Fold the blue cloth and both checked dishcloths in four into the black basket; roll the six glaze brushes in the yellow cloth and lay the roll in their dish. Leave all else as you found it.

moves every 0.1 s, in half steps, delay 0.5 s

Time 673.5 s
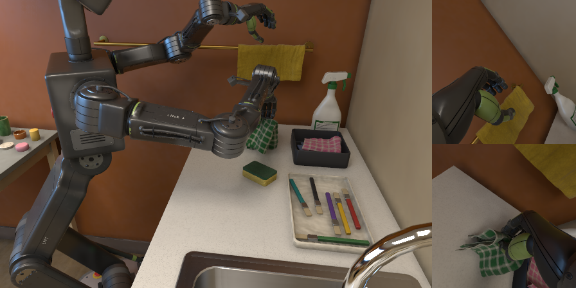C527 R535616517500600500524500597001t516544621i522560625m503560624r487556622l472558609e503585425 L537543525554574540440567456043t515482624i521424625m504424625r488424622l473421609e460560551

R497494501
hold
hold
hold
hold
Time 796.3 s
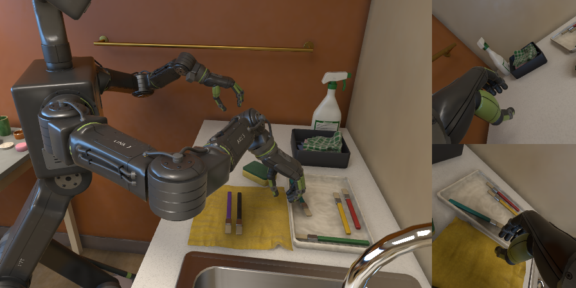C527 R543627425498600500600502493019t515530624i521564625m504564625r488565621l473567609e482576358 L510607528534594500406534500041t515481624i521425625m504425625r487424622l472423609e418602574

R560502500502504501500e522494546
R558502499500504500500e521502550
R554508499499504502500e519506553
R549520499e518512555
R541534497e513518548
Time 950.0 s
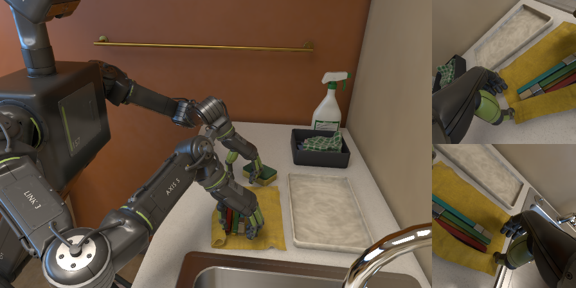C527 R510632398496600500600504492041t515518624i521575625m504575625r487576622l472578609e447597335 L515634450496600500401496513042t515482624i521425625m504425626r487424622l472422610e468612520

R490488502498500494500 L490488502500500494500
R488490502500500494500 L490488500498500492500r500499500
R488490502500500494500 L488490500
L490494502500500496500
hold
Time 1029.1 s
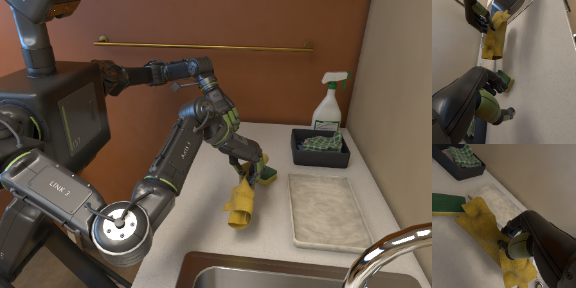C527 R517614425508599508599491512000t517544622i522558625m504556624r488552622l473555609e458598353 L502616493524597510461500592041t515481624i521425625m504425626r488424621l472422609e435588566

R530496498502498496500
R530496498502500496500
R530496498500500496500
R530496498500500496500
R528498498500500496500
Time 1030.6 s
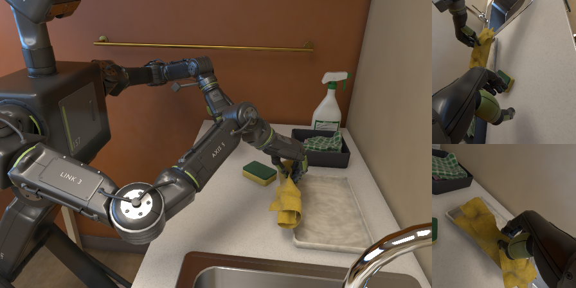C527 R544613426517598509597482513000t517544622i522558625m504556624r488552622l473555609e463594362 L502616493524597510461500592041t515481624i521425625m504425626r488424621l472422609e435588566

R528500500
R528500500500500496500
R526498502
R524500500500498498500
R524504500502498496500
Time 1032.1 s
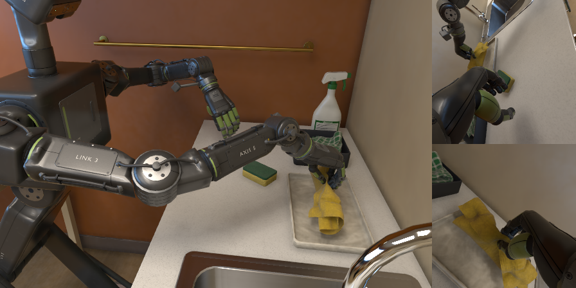C527 R569619428522597511596476515000t517544622i522558625m504556624r488552622l473555609e468588381 L502616493524597510461500592041t515481624i521425625m504425626r488424621l472422609e435588566

hold
R496498498
hold
hold
hold
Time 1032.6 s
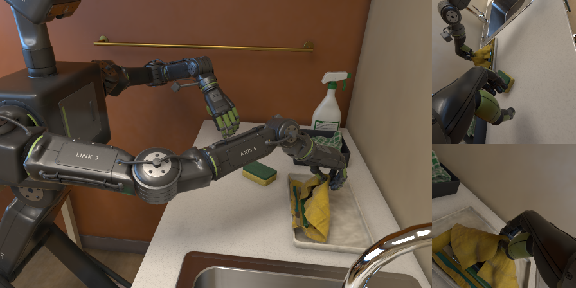C527 R570619428524597510596475514000t516545622i522558625m504555624r488552622l473555609e468587381 L502616493524597510461500592041t515481624i521425625m504425626r488424621l472422609e435588566

hold
R496498494 B500500501
R494498486500502500500 B500500504
R494496480 B500500507
R494496474500504500500 B501500510
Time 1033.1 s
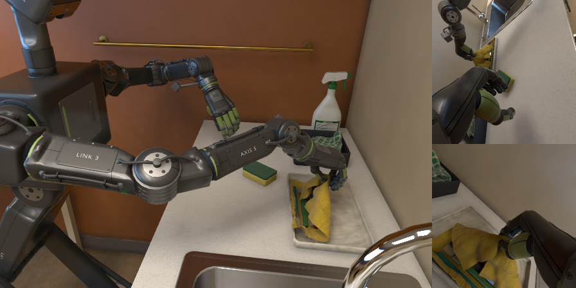C527 R569619428524597510596475514000t516545622i522558625m504555624r488552622l473555609e468587381 L502616493524597510461500592041t515481624i521425625m504425626r488424621l472422609e435588566

R492496466500506500500 B501500512
R493498458500506500500 B501500515
R492498454500506500500 B501500517
R488496451500508500500 B501500519
R489496447500508500500 B501501520
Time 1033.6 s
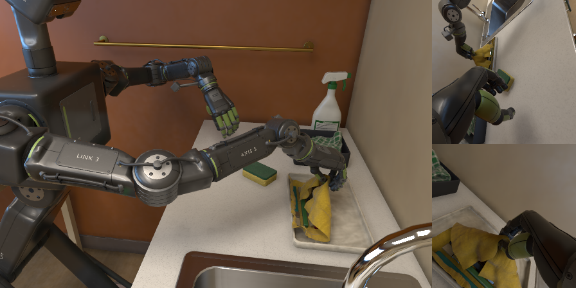C527 R569619427523597510596475514000t516545622i522558625m504555624r488552622l473555609e468588380 L501616494524597510460500592041t515481624i521425625m504425626r488424621l472422609e434588566

R488498445500508500500 B501501521
R489498443500510500500 B501500522
R490498441500510500500e491502457 B501500523
R489498440500508500500 B502500522
R490496442500508500500 B502500521
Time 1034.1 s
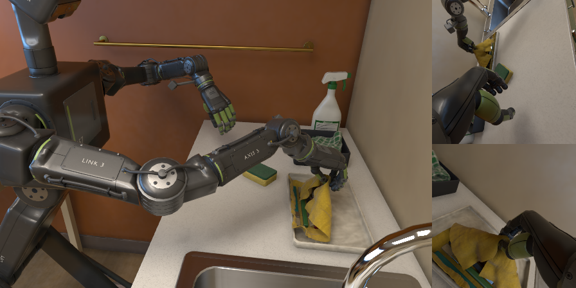C527 R569619427523597510596475514000t516545622i522558625m504555624r488552622l473555609e471590376 L498616501523597511455500589041t515481624i521425625m504425626r488424621l472422609e427588569

R490498448500508500500 B501500520
R490498452500508500500 B501500519
R490496455500506500500 B501500518
R492496460500506500500 B501500515
R495498468500506500500 B500500512
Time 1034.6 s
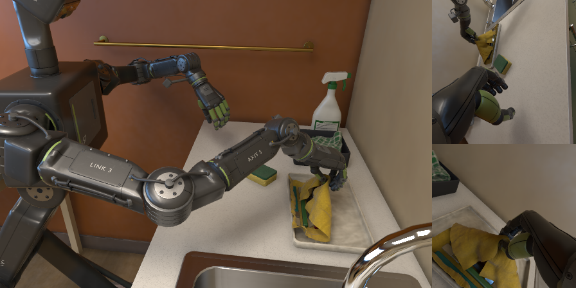C527 R569619427523597510596475514000t516545622i522558625m504555624r488552622l473555609e475592370 L493616510522597513448500585041t515481624i521425625m504425626r488424621l472422609e416588572

R496498474 B500500510
R496498481500502500500 B501500507
R497498487 B501500504
hold
hold
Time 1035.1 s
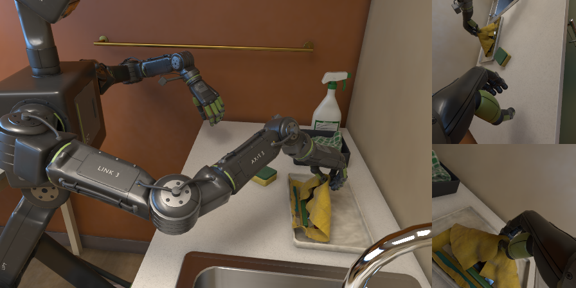C527 R569619427523597510596475514000t516545622i522558625m504555624r488552622l473555609e478594367 L489616518521597515442500581041t515481624i521425625m504425626r488424621l472422609e408588573

hold
hold
hold
R507498496501502494500
R518500494503502488500
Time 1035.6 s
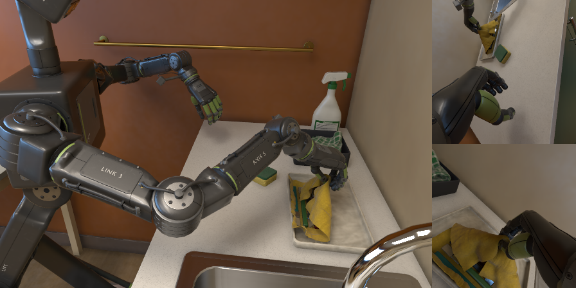C527 R570620427523597510596475514000t516545622i522558625m504555624r488552622l473555609e479595367 L488616520521597515440500580041t515481624i521425625m504425626r488424621l472422609e405588574

R520502495502502486500
R520504495502502486500
R520506495502502486500
R520504495503502486500
R520504495503504486500
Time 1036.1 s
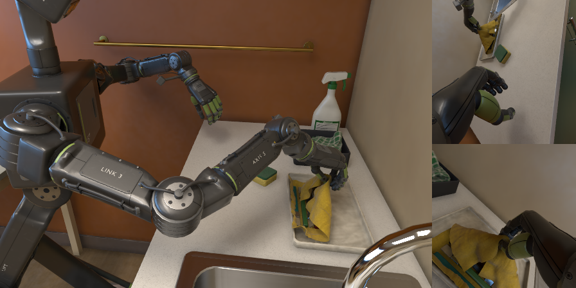C527 R570619427525596510595474514000t516545622i522558625m504555624r488552622l473555609e479595367 L487616520521597515440500580041t515481624i521425625m504425626r488424621l472422609e405588574

R518506492502504486500
R518506494502502486500
R518508494502500486500
R517510496502500486500
R516512494502500486500
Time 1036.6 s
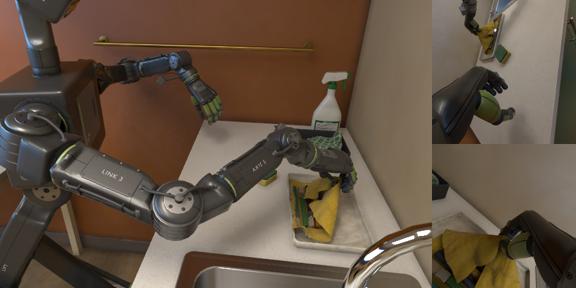C527 R576621427536593511592463512000t516545622i522558625m504555624r488552622l473555609e478598368 L487616520521597515440500580041t515481624i521425625m504425626r488424621l472422609e405588574

R516512494502500486500
R516514494502500486500
R516514496502500486500
R518512494502500486500
R518508494502500486500
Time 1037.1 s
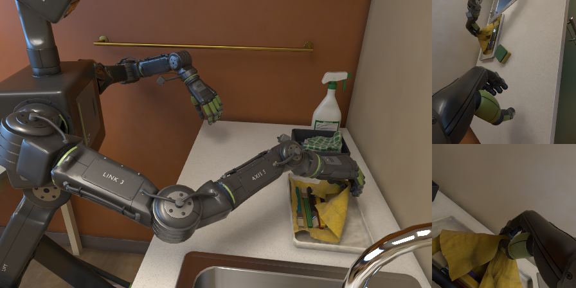C527 R583623426549586512586450510000t516545622i522558625m504555624r488552622l473555609e478601370 L487616520521597515440500580041t515481624i521425625m504425626r488424621l472422609e405588574

R518504494503500488500
R518502494502500490500
R520502495500500492500
R520502493500502492500
R520500493502502492500
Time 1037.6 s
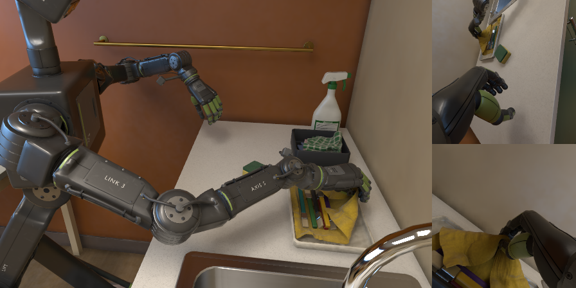C527 R588627425559580513580440509000t516545622i522558625m504555624r488552622l473555609e476606373 L487616520521597515440500580041t515481624i521425625m504425626r488424621l472422609e405588574

R522498493502500492500
R520498495
R509500498
R500498498500500498500
hold
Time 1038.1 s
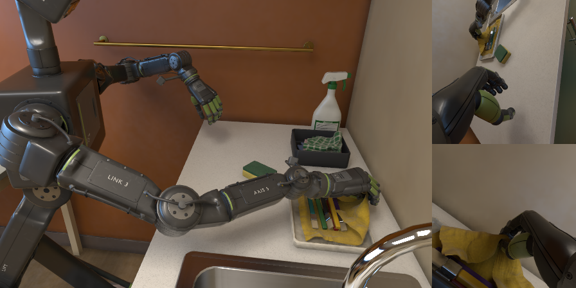C527 R595628424567573514573432508000t516545622i522558625m504555624r488552622l473555609e477607380 L487616520521597515440500580041t515481624i521425625m504425626r488424621l472422609e405588574

hold
hold
hold
R495496497
R495494497
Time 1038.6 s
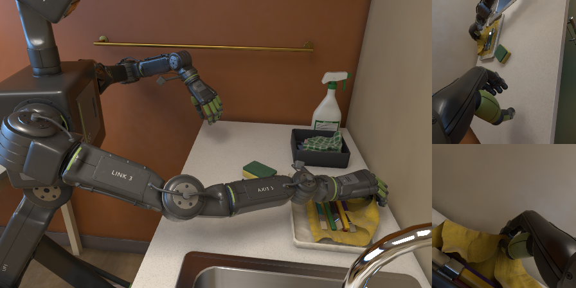C527 R600629424569571515570429508000t516545622i522558625m504555624r488552622l473555609e478605387 L487616520521597515440500580041t515481624i521425625m504425626r488424621l472422609e405588574

hold
hold
hold
R494490499499500504500 L511500472503504497500t500495500i500505500m500505500r500505500l500505500
R492488498498498510500 L526500447503508495500
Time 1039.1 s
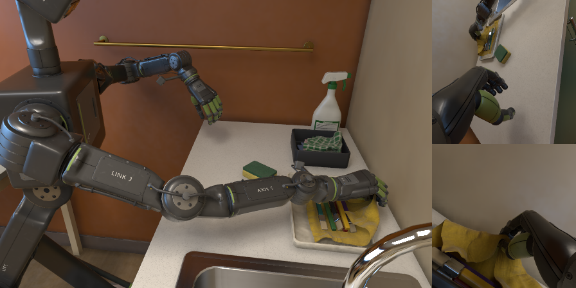C527 R600628424569570515570429508000t516545622i522558625m504555624r488552622l473555609e478606387 L487616520521597515440500580041t515481624i521425625m504425626r488424621l472422609e405588574

R492490498499498512500 L531500436504508493500t500498500i500501500m500501500
R492492498499498512500 L531502438504508493500t500492499i500503499m500502499
R489492501499496512500 L530502440504508493500t500501500i500501500m500501500
R490490499499496512500e510468486 L530502442504508493500t500494499i500504500m500503500
R490490499499498512500e512468493 L532502440504510491500t500502500i500500501m500500501
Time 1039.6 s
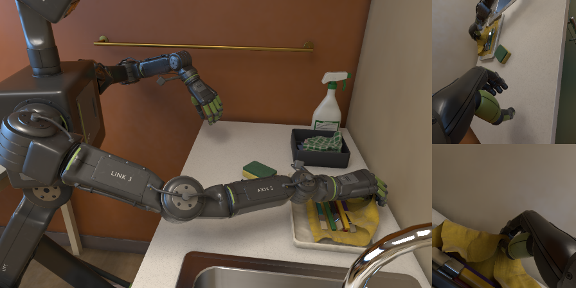C527 R599628424569571515571430508000t516545622i522558625m504555624r488552622l473555609e478605385 L489616518522596516441500581039t515480624i521426625m504426626r488425621l472423609e407590573

R490492498499498512500e507472496 L532504440504510491500m500499500
R490492499499498512500e507474498 L534504441504508493500i500499500m500499500
R491492502497498512500 L533504443504508493500
R491492502497496512500 L533504443504510493500
R490492499499496512500 L533504444504510493500
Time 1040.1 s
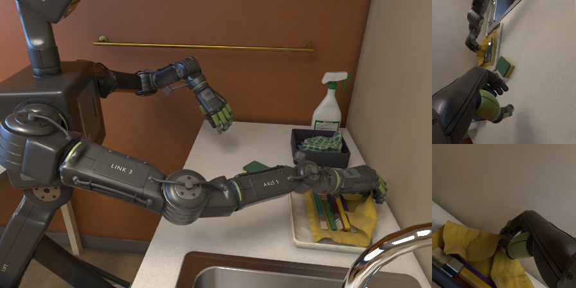C527 R597626424559579515578439511000t516545622i522558625m504555624r488552622l473555609e481598380 L498618501529594517448501585029t515475624i521430625m504430625r488429621l473427609e425599565

R490492499499498510500 L533504444504508491500
R492494500499498512500 L533506444504508491500
R492492500499498510500 L535506445502510492500
R491492502498496510500 L535506445502510492500
R489494501498496508500 L535508445500508492500
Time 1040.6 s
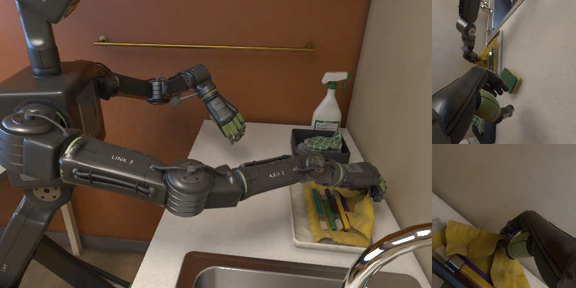C527 R596625424551585514584447514000t516545622i522558625m504555624r488552622l473555609e482591379 L507619487536592518455501589031t515476624i521430625m504430626r488429621l473427609e439603554

R489492501498498508500 L537506445498510491500
R492494500498498508500 L536506447500510492500
R491494502500496508500 L536508447500510492500
R492496500498496508500 L536510447501510490500
R491494502499496506500 L536510447501510490500
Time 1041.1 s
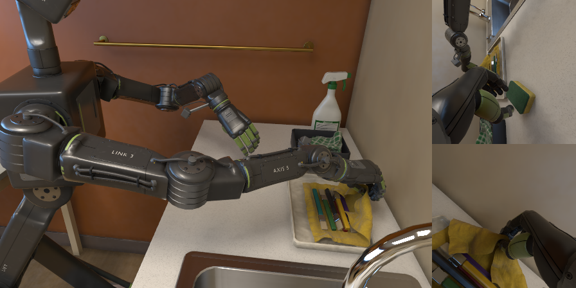C527 R594624424540590514589458517000t516545622i522558625m504555624r488552622l473555609e483588380 L519622470545588517463500593031t515476624i521430625m504430626r488429621l473427609e450605542

R489494501499498506500 L538510450498510491500
R490494499498498508500 L539510452498510491500
R491494502498496508500 L541510453500508492500
R491496502498496508500 L543512455500508492500
R491498502499498506500 L543514460498510493500
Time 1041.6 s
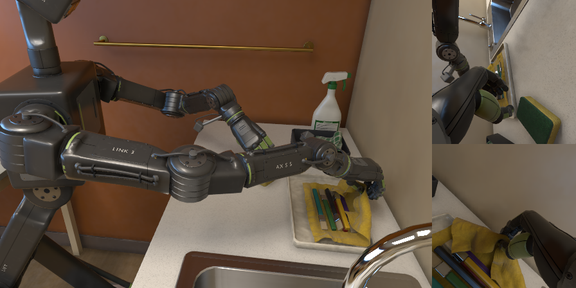C527 R593624424533593514591465520000t516545622i522558625m504555624r488552622l473555609e484585382 L530624455553584513472502596031t515476624i521430625m504430626r488429621l473427609e457606529

R491496502499500504500 L545516462497508497500
R491494502499500504500 L546516464496506501500
R491494502499500504500 L548518465495506505500
R492496500499500504500 L550522467495506505500
R490496499 L547520471495506505500e516458422
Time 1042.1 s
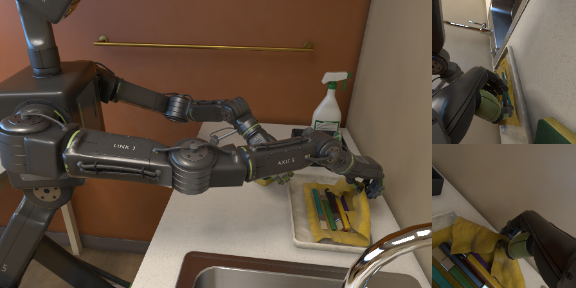C527 R591623424526596514593471524000t516545622i522558625m504555624r488552622l473555609e484583386 L542628442559580508481504598031t515476624i521430625m504430626r488429621l473427609e463606516

R489496501500500502500 L527512484e511466449
L507500498498500500500e503486480
hold
hold
hold
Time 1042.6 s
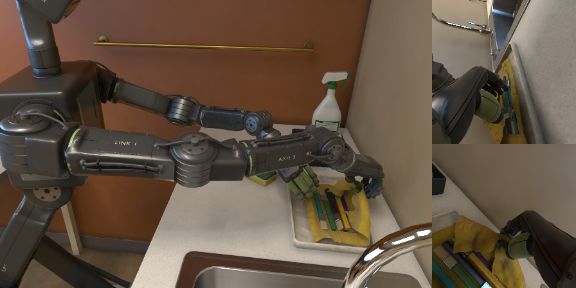C527 R591623424522597513594475524000t516545622i522558625m504555624r488552622l473555609e485581389 L557634431558581501487508599031t515476624i521430625m504430626r488429621l473427609e467601499

hold
L495496503
R489498501 L493496504
hold
hold
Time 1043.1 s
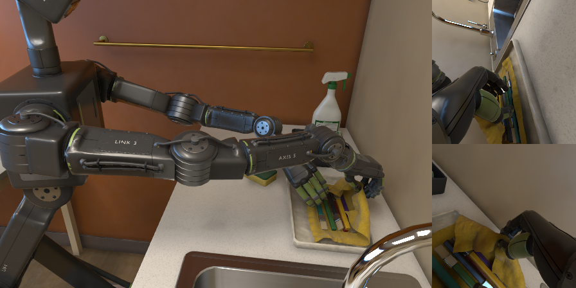C527 R591623424521597513594476524000t516545622i522558625m504555624r488552622l473555609e485581389 L560636429557582499489509599031t515476624i521430625m504430626r488429621l473427609e469597493

hold
L502502500500506494500
L506506500499512489500
L506508501499512489500e501498490
L503508503499512489500e501496494
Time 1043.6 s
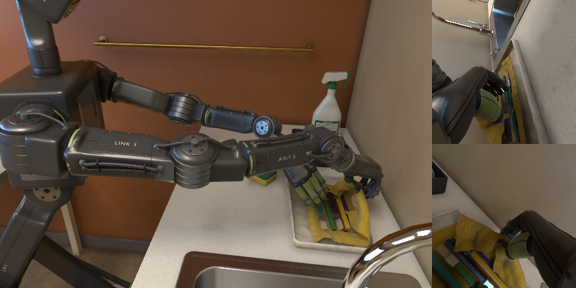C527 R590623425521597513594476524000t516545622i522558625m504555624r488552622l473555609e484582388 L560636429557582499488509599031t515476624i521430625m504430626r488429621l473427609e468597494

L501506504
L497506503500502498500
L494502500
hold
L495498503
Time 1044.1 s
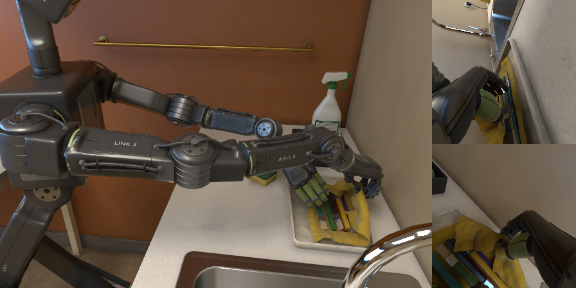C527 R590623424521597513594476524000t516545622i522558625m504555624r488552622l473555609e485582388 L562638429561579494496511599031t515476624i521430625m504430626r488429621l473427609e468597492

hold
R493496502
hold
hold
hold
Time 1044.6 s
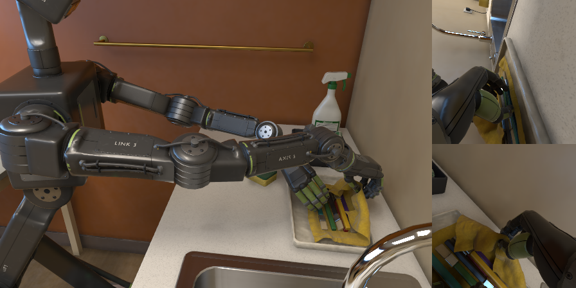C527 R590623424521597513594476524000t516545622i522558625m504555624r488552622l473555609e485582388 L563639429563577492499510599031t515476624i521430625m504430626r488429621l473427609e468598492

hold
hold
L493494502
hold
L495496503
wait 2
L495500503
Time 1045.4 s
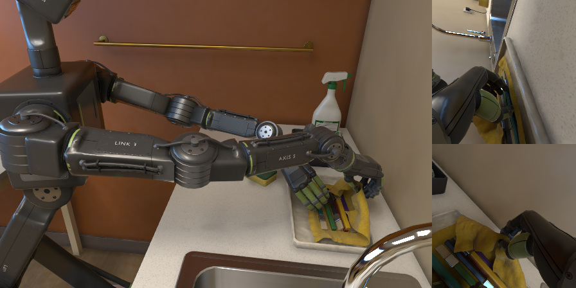C527 R590623425521597513594476524000t516545622i522558625m504555624r488552622l473555609e485582388 L563639429563577492499510599031t515476624i521430625m504430626r488429621l473427609e468598492

L495508503
L495510503
L496506501
L496504501
L493504502
L495506503t501500501
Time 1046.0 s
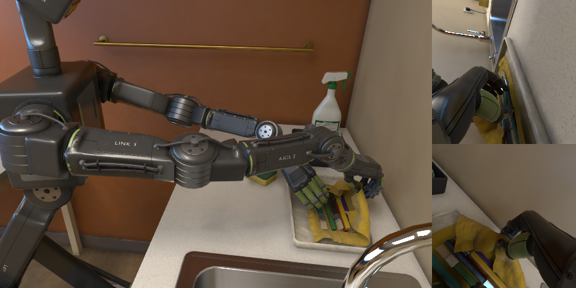C527 R590623425521597513594476524000t516545622i522558625m504555624r488552622l473555609e485582388 L563639429563577493499510599031t515476624i521430625m504430626r488429621l473427609e468598492

L495506503
hold
hold
Lt503501500
hold
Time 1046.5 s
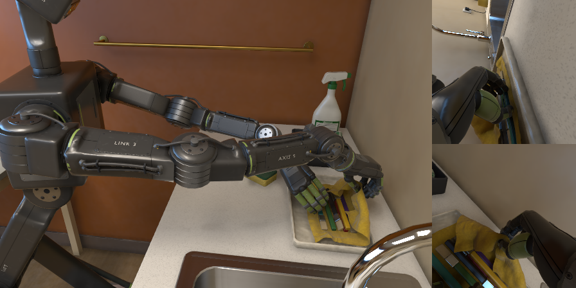C527 R590623425521597513594476524000t516545622i522558625m504555624r488552622l473555609e485582388 L563641429564577492499511599031t514476624i521430625m504430625r488429621l473427609e468599491

Lt504501500
Li500499500
hold
Lt505501501
hold
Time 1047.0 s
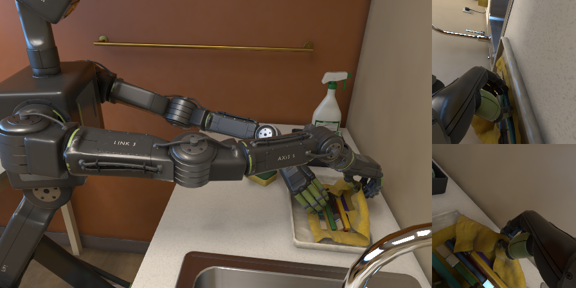C527 R590623425521597513594476524000t516545622i522558625m504555624r488552622l473555609e485582388 L563641429564577492499511599031t513476624i521430625m504430625r488429621l473427609e468599491

hold
L495498505500500494500t506501500
L492500506501500490500i500501500m501500500
L490504506501500488500e495512528
L488504505500500485500e497510528
Lm499500500
L493502502t504502501
L493502502500500500500
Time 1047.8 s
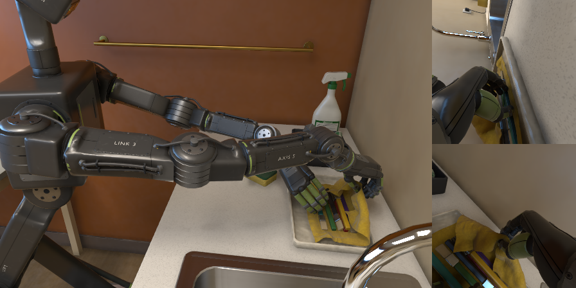C527 R590623424521597513594476524000t516545622i522558625m504555624r488552622l473555609e485582388 L563641429566574493500510599031t516476624i521430625m504430625r488429621l473427609e468599492

hold
Lt504502500
hold
L497504503
L497506503
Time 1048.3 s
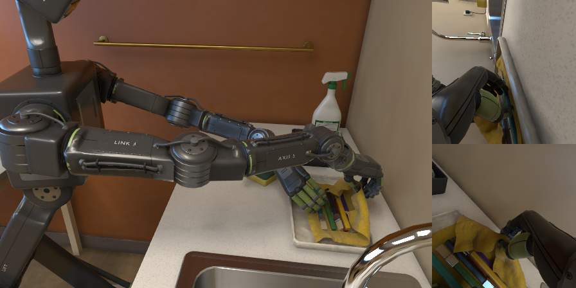C527 R590623425521597513594476524000t516545622i522558625m504555624r488552622l473555609e485582388 L562641429572569493501510599031t515476624i521431625m504430625r488429621l473427609e467601498

Lt503502501
hold
L497506503
hold
hold
Li500499500
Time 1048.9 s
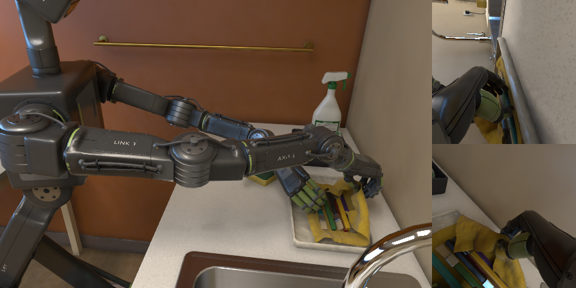C527 R590623425521597513594476524000t516545622i522558625m504555624r488552622l473555609e485582388 L562641429572569493501510600031t515476624i521431625m504430625r488429621l473427609e467602498

Lt505501500
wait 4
Lt502496500i500502500m500502500r500506500l500506500
Lt502488498i500506499m500504499
Lt502478494i500511497m501506498r500505500l500505500
L495506503t503474491i500515496m501508497r500503500l500503500
L495506505498500501500i500513496m500507498r500503500l500503500
Lt501492497i500508498r500503500l500503500
L496506507t500498500i500506499m500503500r500504500l500504500
L496506507500500500500t498520507i501494503m500495503r500498500l500498500
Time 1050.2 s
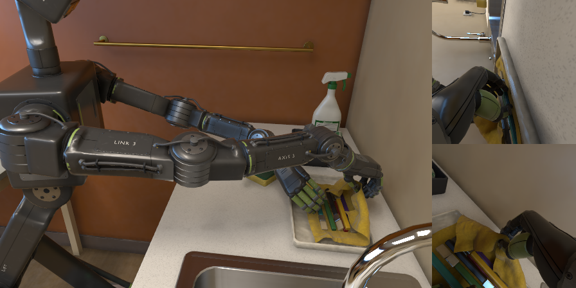C527 R590623425521597513594476524000t516545622i522558625m504555624r488552622l473555609e485582388 L562642429572569493501510600022t515470623i521432625m504433625r488434621l473432609e467602497

Lt498516506m500495502r500501500l500501500
L496508507500498502500t499515505i501495502m500497502r500498500l500498500
L497510503498500501500t500500501i501497501r500504500l500504500
Lt501489497i500502499m500503499r500503500
L497508503500500502500t503479493i500508498m500506498
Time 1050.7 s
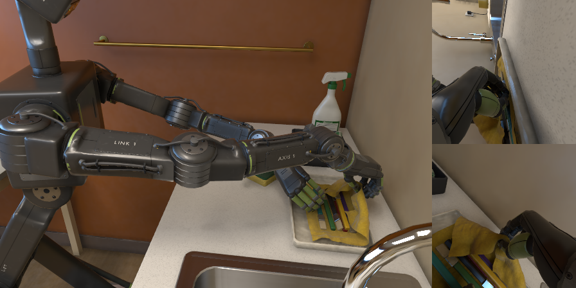C527 R590623425521597513594476524000t516545622i522558625m504555624r488552622l473555609e485582388 L562642429572569491501512599000t517452618i520441623m504441623r488439621l473437609e467602497

L497506503500498502500t503476490i500511497m500507497
L497506505500498502500t502484493i500510497r500501500
L496508507498500501500i500510497m500503499r500502500l500501500
Lt501495499i500507498m500501501r500502500l500502500
L497508505498500501500t502491496i500510497m500502500r500502500l500502500
